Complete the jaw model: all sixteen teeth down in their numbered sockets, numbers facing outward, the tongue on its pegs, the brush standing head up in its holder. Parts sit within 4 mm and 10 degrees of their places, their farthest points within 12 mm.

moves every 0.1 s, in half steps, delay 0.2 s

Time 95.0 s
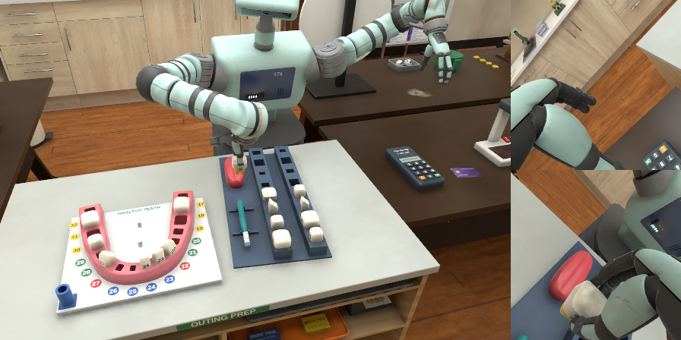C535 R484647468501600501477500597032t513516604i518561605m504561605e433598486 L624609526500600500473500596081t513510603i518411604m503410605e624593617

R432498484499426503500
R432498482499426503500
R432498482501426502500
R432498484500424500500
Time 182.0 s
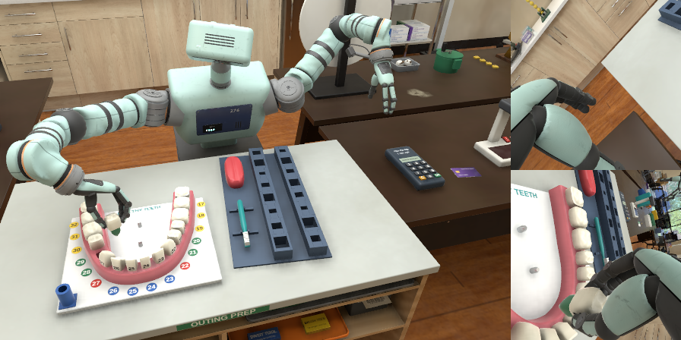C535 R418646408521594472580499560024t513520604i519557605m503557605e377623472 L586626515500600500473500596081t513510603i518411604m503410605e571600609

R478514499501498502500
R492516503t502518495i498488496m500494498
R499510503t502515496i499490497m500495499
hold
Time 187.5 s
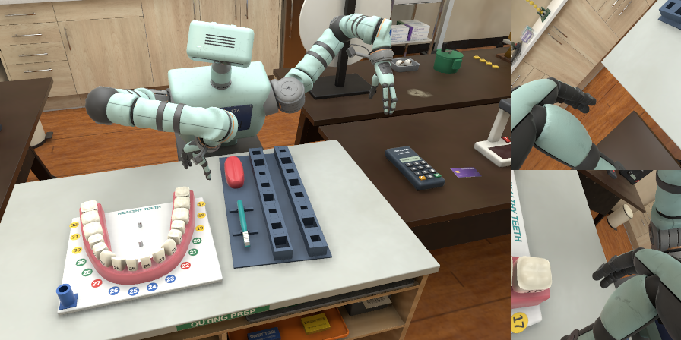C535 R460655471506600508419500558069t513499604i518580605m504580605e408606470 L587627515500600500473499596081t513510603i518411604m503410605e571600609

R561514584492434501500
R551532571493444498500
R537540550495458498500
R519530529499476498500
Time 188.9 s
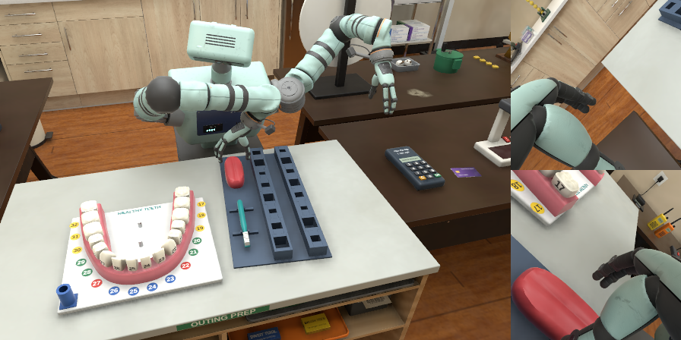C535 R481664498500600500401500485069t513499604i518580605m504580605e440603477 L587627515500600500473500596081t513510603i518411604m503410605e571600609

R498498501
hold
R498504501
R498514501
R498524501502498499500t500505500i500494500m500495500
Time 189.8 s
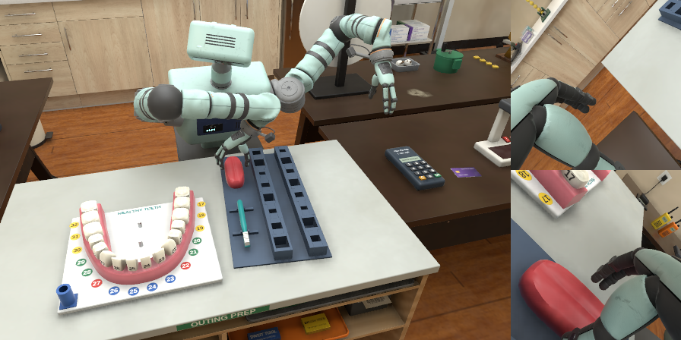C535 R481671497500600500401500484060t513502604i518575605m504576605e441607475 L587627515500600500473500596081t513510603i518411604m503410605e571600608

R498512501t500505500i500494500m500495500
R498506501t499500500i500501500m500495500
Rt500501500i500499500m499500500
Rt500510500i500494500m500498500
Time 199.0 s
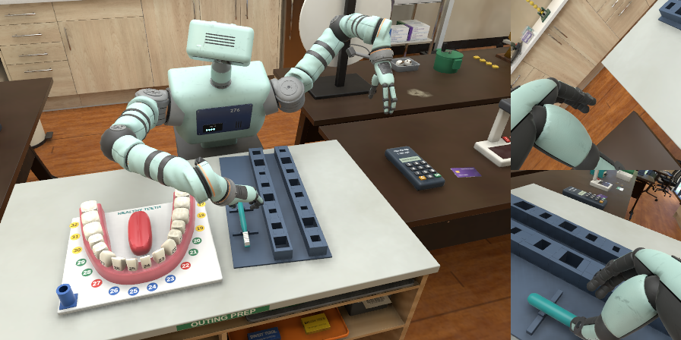C535 R489665444492588546598500517033t512517604i517562606m503563605e412629462 L587627515500600500473500596081t513510603i518411604m503410605e571600609

R496536499t500506500i500494500m500494500
R497528503t500506500i500494500m500494500
R499516503i500494500m500495500
R499506503t500505500i500494500m500494500
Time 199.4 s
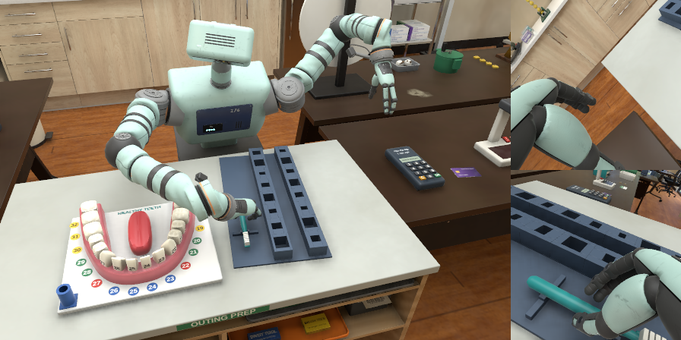C535 R489673443491586550598500519021t513522605i517555606m503557605e414634461 L587627515500600500473500596081t513510603i518411604m503410605e571600609

Rt500506500i500493500m500494500
Rt500506500i500499500m500494500
R496498501t500502499i500498499m500498499
Rt500508497i500492497m500498498
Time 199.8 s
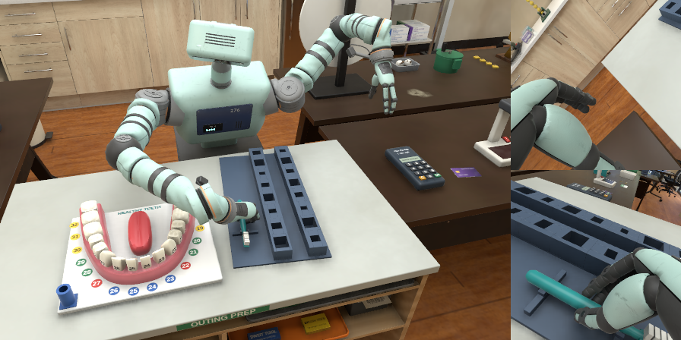C535 R489675443491587549598500519011t513527605i518550607m503551606e414636461 L587627515500600500473500596081t513510603i518411604m503410605e571600609

Rt501514495i499488496m500496497
R497488503t501518493i499486495m500494497
R497474503
R498446501
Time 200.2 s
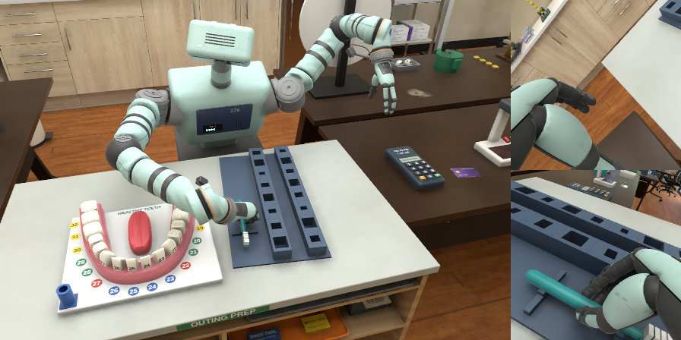C535 R489675443491586549598500519010t513528605i518549606m503550605e414636461 L587627515500600500473500596081t513510603i518411604m503410605e571600609

R498418501t502517494
R497404503
R494400500
R479402490491498499500
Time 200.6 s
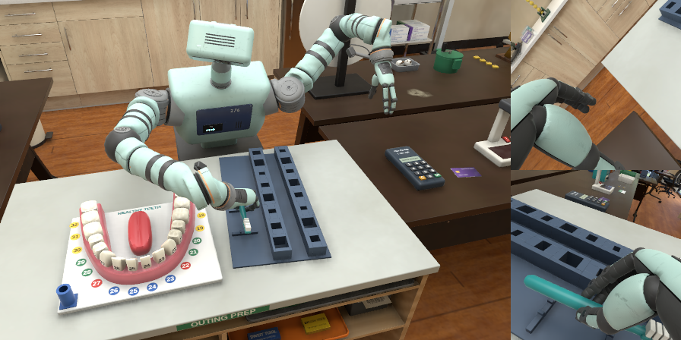C535 R489662443491587549598500519009t512528604i518549606m503550605e414630461 L587627515500600500473500596081t513510603i518411604m503410605e571600609

R461408480482496496500
R434428465470494494500
R411454449459492492500
R398478442452492490500
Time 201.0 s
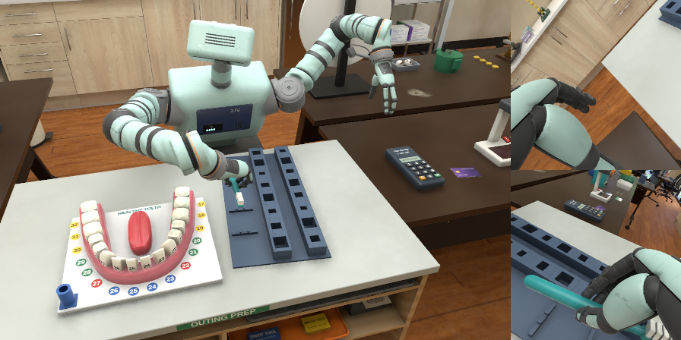C535 R483642439492591540598500521009t512528604i518549606m503550605e414619464 L587627515500600500473500596081t513510603i518411604m503410605e571600609

R392494437449492489500
R392498437449490489500
R392498437447490489500
R392498437448492487500
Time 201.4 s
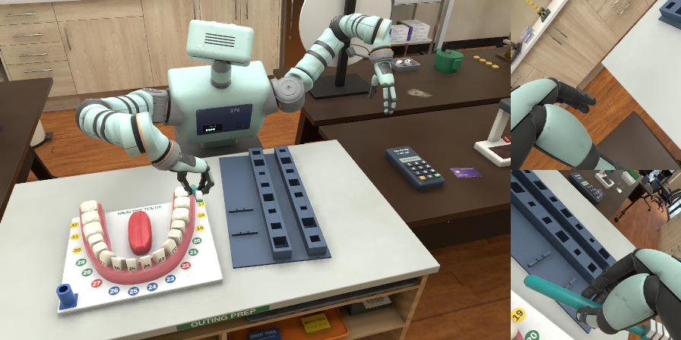C535 R461638424499600503596500527009t512528604i518549606m503550605e398614467 L586627515500600500473500596081t513510603i518411604m503410605e571600609

R392500437450492484500
R392500437448492485500
R391500435448492485500
R393500435450492484500
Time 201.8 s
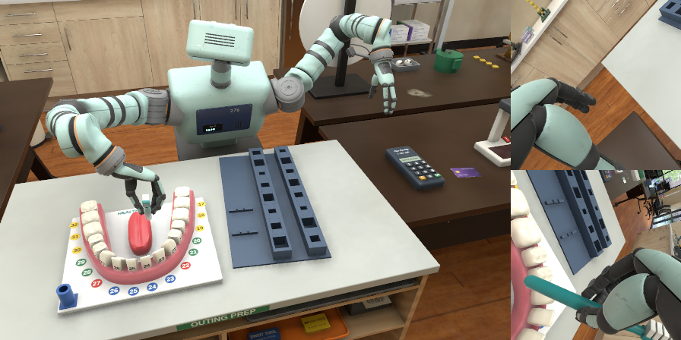C535 R437638408511593465594501533009t512528604i518549606m503550605e380617473 L586626515500600500473500596081t513510603i518411604m503410605e571600609

R395502434450490484500
R396502438451490482500
R401502440453492483500
R423504453464496488500
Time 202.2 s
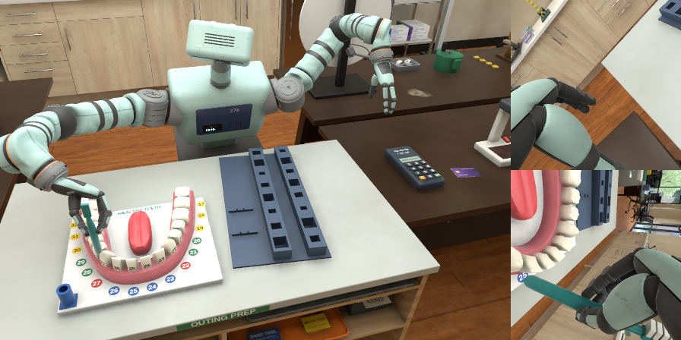C535 R414638392525571434592503539009t512528604i518549606m503550605e369623478 L586626515500600500473500596081t513510603i518411604m503410605e571600609

R448508468473498491500
R473520484485498495500
R492534496t504517494
R500532500498500501500
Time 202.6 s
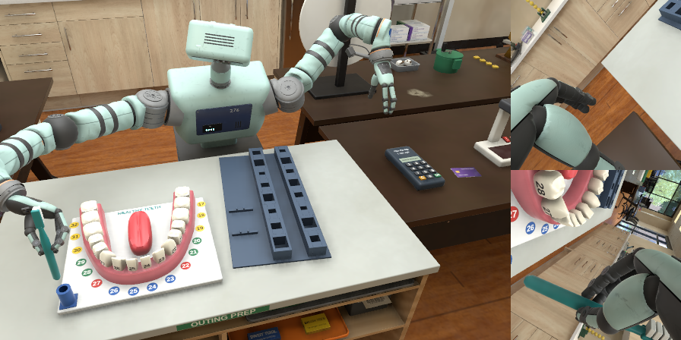C535 R398640381534550420591504541009t512528604i518549606m503550605e368629476 L586626515500600500473500596081t513510603i518411604m503410605e571600609

R501522504
hold
R501498504
hold
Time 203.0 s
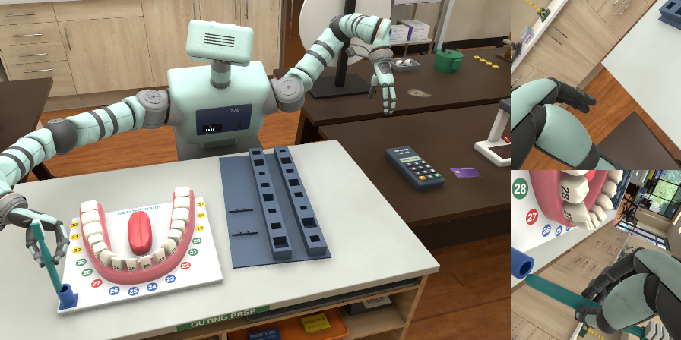C535 R398647381534549420591504541009t513528605i518549606m503550605e367633476 L586626515500600500473500596081t513510603i518411604m503410605e571600609

hold
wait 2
R504496505
R505496507
hold
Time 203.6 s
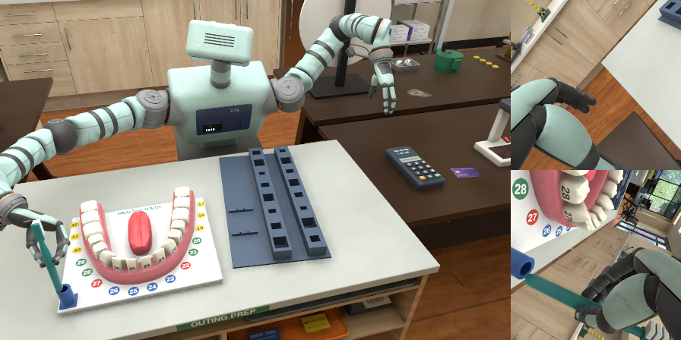C535 R398647381534549420591505541009t513528605i518549606m503550605e367633476 L586626515500600500473500596081t513510603i518411604m503410605e571600609

hold
hold
R499496504506502500500t502518494i499487495
R499498504513506500500
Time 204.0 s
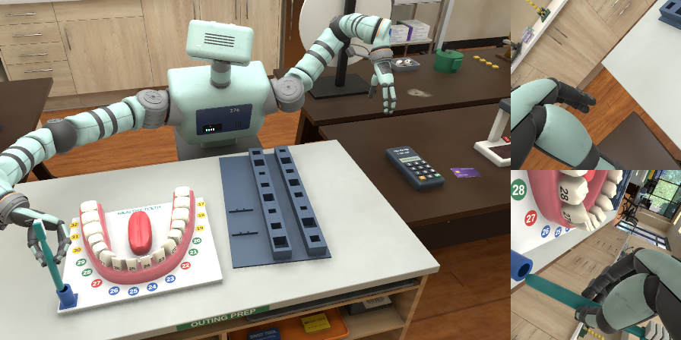C535 R398647381534549420591505541009t513528605i518549606m503550605e367633477 L586626515500600500473500596081t513510603i518411604m503410605e571600609

R501504504511504500500
R501508504
R501512504
R501512504
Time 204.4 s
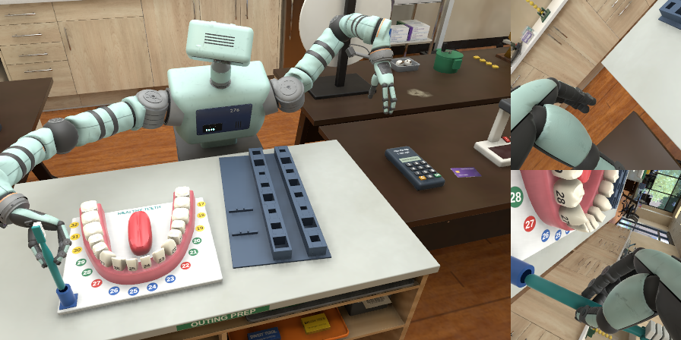C535 R398648381532554422592502539009t513528605i518549606m503550605e368632476 L586626515500600500473500596081t513510603i518411604m503410605e571600609

hold
hold
hold
R499506504
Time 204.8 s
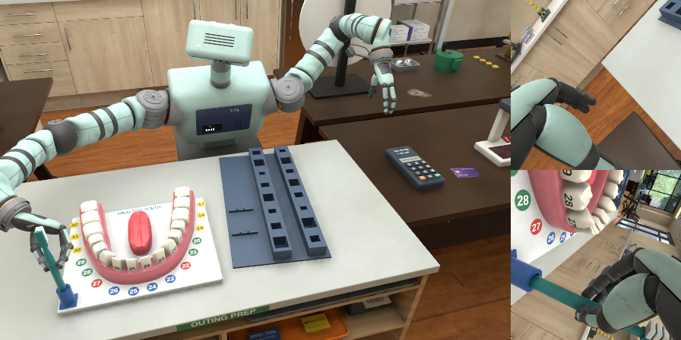C535 R398650381532554422592502539009t513528605i518549606m503550605e367634476 L586626515500600500473500596081t513510603i518411604m503410605e571600609

R499518504
R501524504
R501526504
R501520504
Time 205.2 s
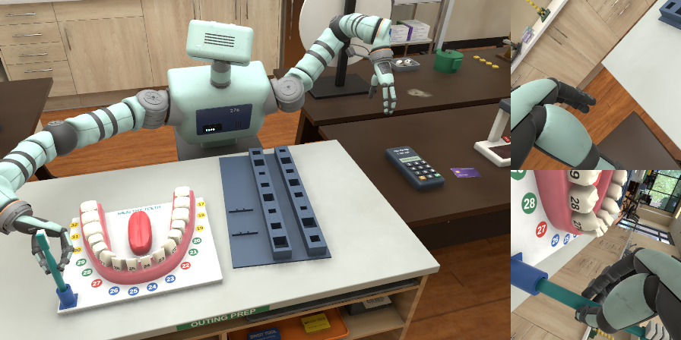C535 R398653382532554422592502539009t513528605i518549606m503550605e366635477 L586626515500600500473500596081t513510603i518411604m503410605e571600609

R499514504
R501510504
R501504504
hold
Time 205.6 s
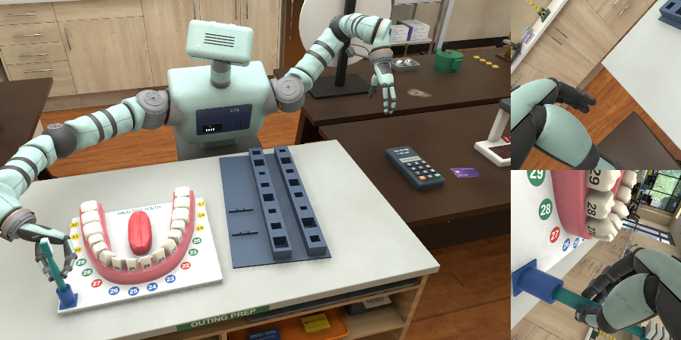C535 R398658382532554422592502539009t513528605i518549606m503550605e365637477 L586626515500600500473500596081t513510603i518411604m503410605e571600609

hold
hold
R501498502499508498500
R500496506499514496500
R500496506499518496500e476492522
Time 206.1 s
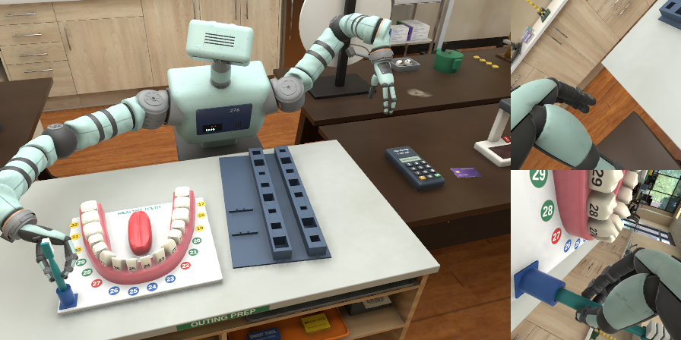C535 R398659382532554422592502539009t512528605i518548606m503550605e365637477 L586626515500600500473500596081t513510603i518411604m503410605e571600609

R499496504499518496500
R499494504499512496500
R501496504499506498500
R499500504m501496499
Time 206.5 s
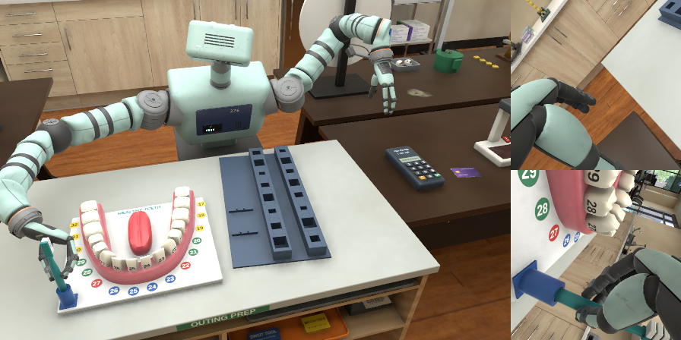C535 R398659382523553418596500527009t512528605i518548606m503550605e360636482 L586626515500600501473499596081t513510603i518411604m503410605e571600609

R499502503
R501502502
hold
hold
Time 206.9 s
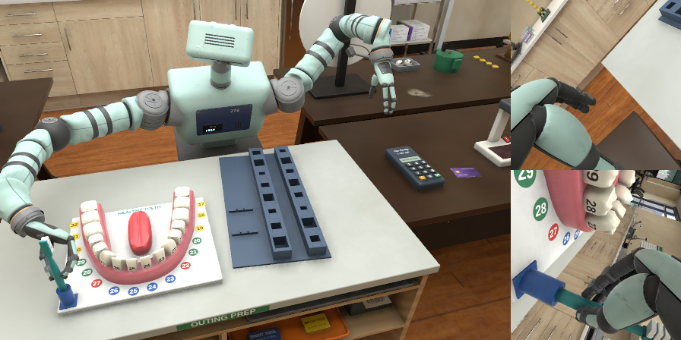C535 R398659382522552418597499525009t512528605i518549606m504550605e359636483 L586626515500600500473500596081t513510603i518411604m503410605e571600609

R501498502503500501500
R501494502505498502500
R500494500505496502500
R500492500505496502500
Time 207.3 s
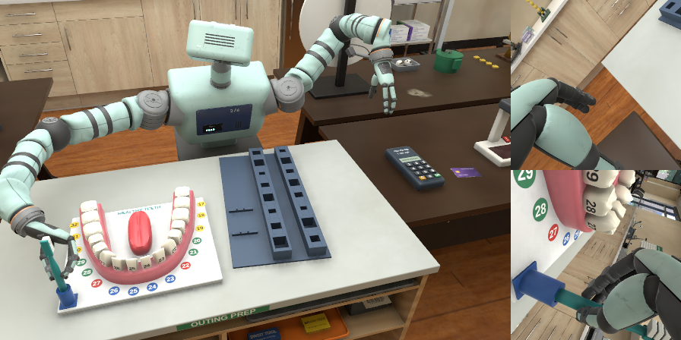C535 R398659382521553418597499525009t512528605i518548606m504550606e359636483 L586626515500600500473500596081t513510603i518411604m503410605e571600608

R501492502503496503500
R501496502
R501500502
R501502502
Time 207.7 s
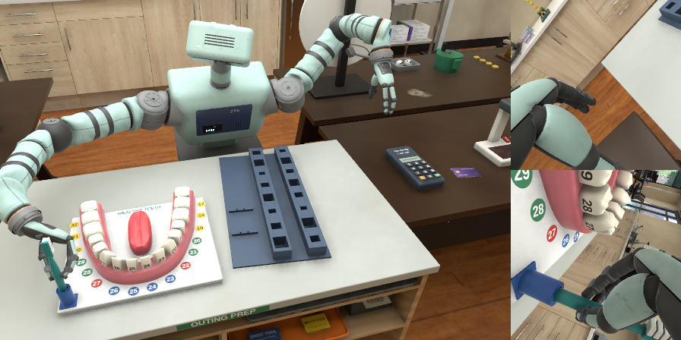C535 R399658382523556421596500528009t512528605i518549606m504550606e361635481 L586626515500600500473500596081t513510603i518411604m503410605e571600609

hold
hold
R499500503t503513495i499490496m500496498
Rt501505499i500497499m500499500
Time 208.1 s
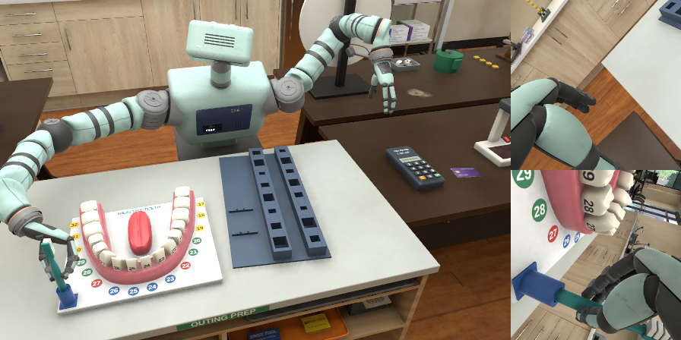C535 R399659382523556421596500528009t512528605i518548606m504550606e361635481 L586626515500600500473500596081t513510603i518411604m503410605e571600609

Rt500499500i500501500m500501500
Rt500499500m500502500
Rt501499500i500502500m500502500
Rt501498500i500502500m500503500
Rt501495500i500507500m500505500
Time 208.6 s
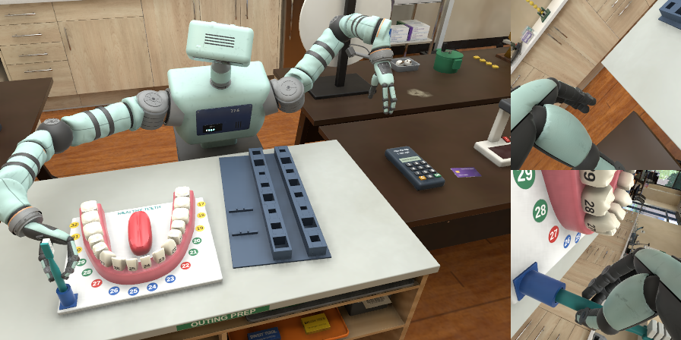C535 R399659382523556421596500528012t511526605i518550606m504551606e361636481 L586626515500600500473500596081t513510603i518411604m503410605e571600609

Ri500507500
Rt500497500
hold
Ri500500499
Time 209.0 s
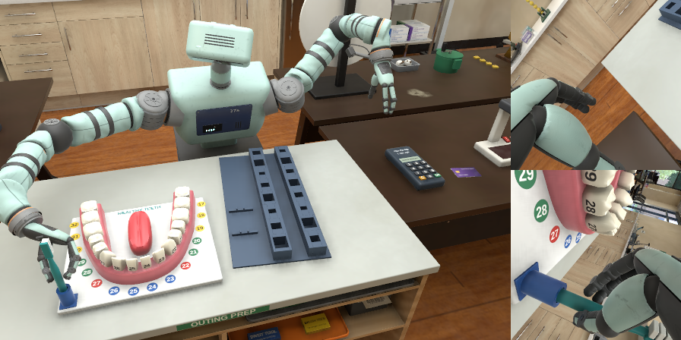C535 R399659382523556421596500528021t512522605i518555606m504556606e361636481 L586626515500600500473500596081t513510603i518411604m503410605e571600609

hold
hold
hold
hold
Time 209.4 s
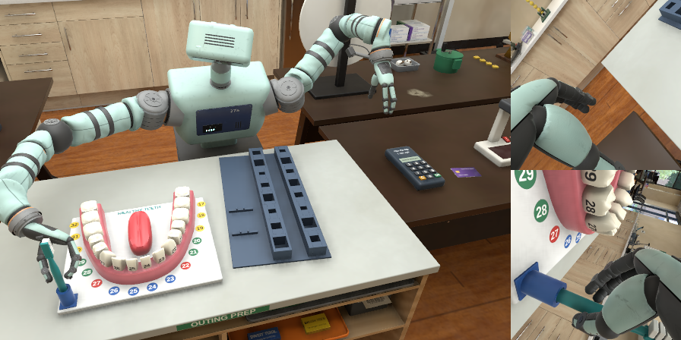C535 R399659382523556421596500528023t512521605i518557605m504557606e361636481 L586626515500600500473500596081t513510603i518411604m503410605e571600609

hold
hold
hold
R499492509t501497500i500503501m500504500
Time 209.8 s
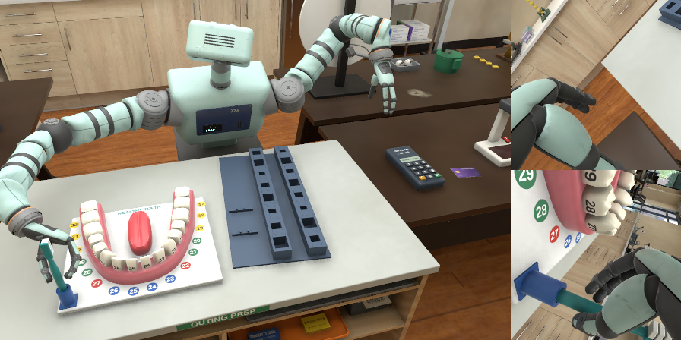C535 R399659382523556421596500528023t512521605i518557605m504557606e361636481 L586626515500600500473500596081t513510603i518411604m503410605e571600609

R498484518t501492500i500509501m500509500
R494472530t500486499i500514500m500514499
R489460540t500483500i500517500m500517500
R486446550t500484500i500516500m500516500
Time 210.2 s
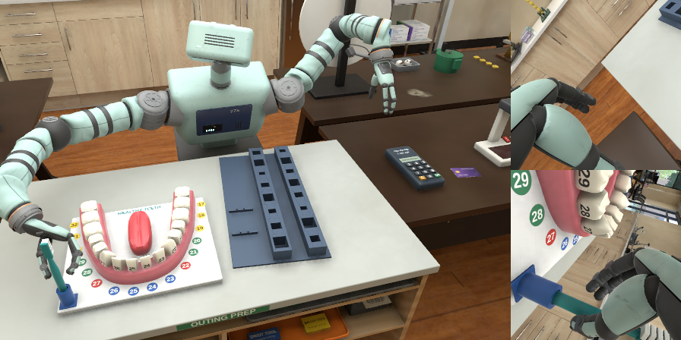C535 R398657384523556420596500528033t513517605i518562606m504563606e360635482 L586626515500600500473499596081t513510603i518411604m503410605e571600609

R485434552t500489500
R488430549i500505499
R491434539
R493448526
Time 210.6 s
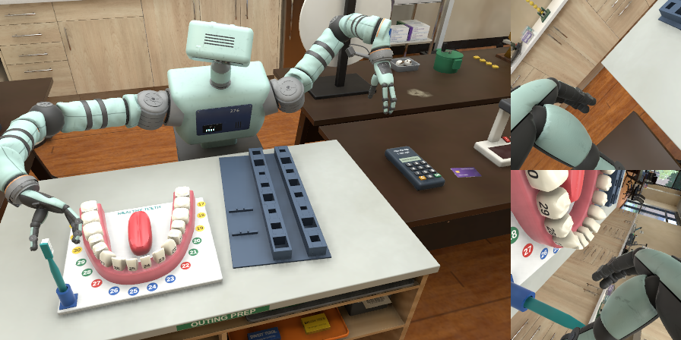C535 R395645394522556420596500527068t513499605i518580606m504580606e353628491 L586626515500600500473500596081t513510603i518411604m503410605e571600609

R495464515
R498480507
hold
R501496502500500500500
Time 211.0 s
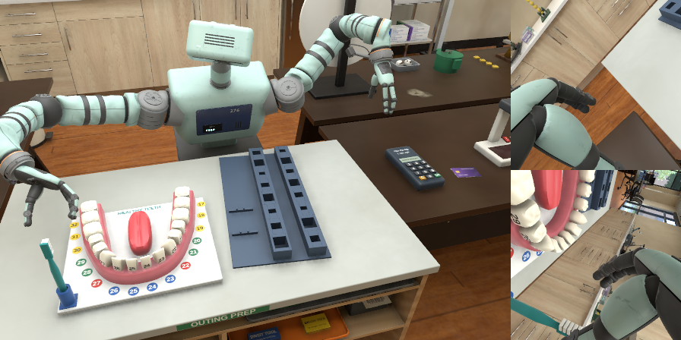C535 R394635399523556421596500528070t512498605i518581605m504581606e351625496 L586626515500600500473500596081t513510603i518411604m503410605e571600608

hold
hold
hold
hold
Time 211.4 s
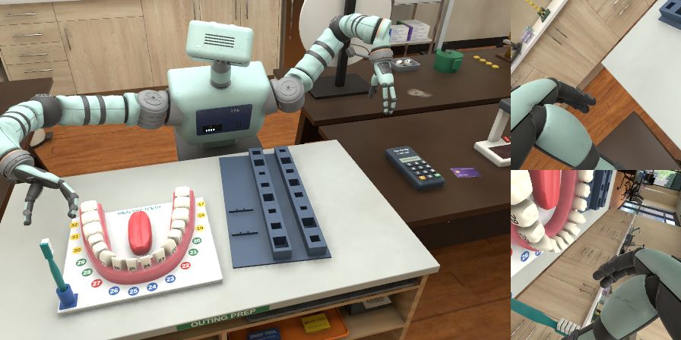C535 R394635399523557421596500528070t512498605i518581605m504581606e351624496 L586626515500600500473500596081t513510603i518411604m503410605e571600609

hold
hold
hold
hold
